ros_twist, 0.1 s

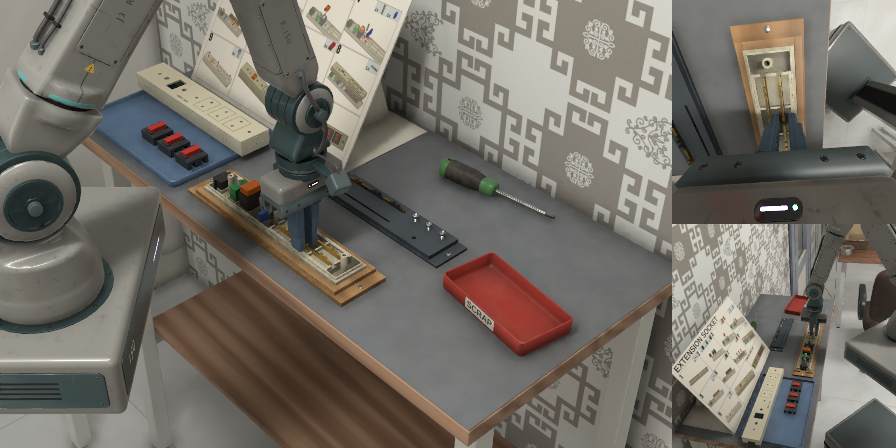R 367 204 36, 0 0 -100, -75 -66 0, 12. Base. Camera 435 -976 951, -1 80 -60, 100 1 -1

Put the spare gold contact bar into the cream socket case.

twist: {linear: {x: 0.000, y: 0.000, z: 0.035}, angular: {x: 0.00, y: 0.00, z: 0.00}}
gripper: {position: 0.012}
cmd_vel: {linear: {x: 0.000, y: 0.000}, angular: {z: 0.00}}
